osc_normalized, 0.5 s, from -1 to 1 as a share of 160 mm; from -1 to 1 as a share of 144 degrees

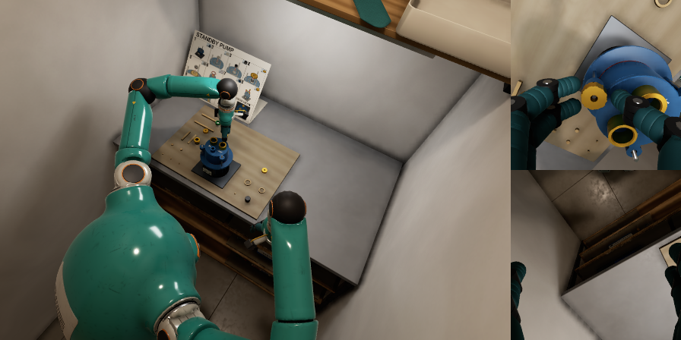R 325 -180 358, 0 0 -100, 0 100 0, 126, tips 0 -75 146, 12 74 147, -12 74 147. L 466 357 185, 0 0 -100, -51 -86 0, 27, tips 0 23 145, 12 -22 146, -12 -21 146. Base. Camera 72 -377 1145, 36 45 -82, 87 -49 11

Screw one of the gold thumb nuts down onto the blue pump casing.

[0.000, 0.000, 0.000, 0.000, 0.000, 0.000, -1.00, 0.000, 0.000, 0.000, 0.000, 0.000, 0.000, 0.000, 0.000, 0.000, 0.016, 0.001, -0.002, 0.000, 0.000, 0.446, 0.58, 0.000, 0.000, 0.000, 0.000, 0.000, 0.000, 0.000, 0.000, 0.000, 0.000, 0.000, 0.000]
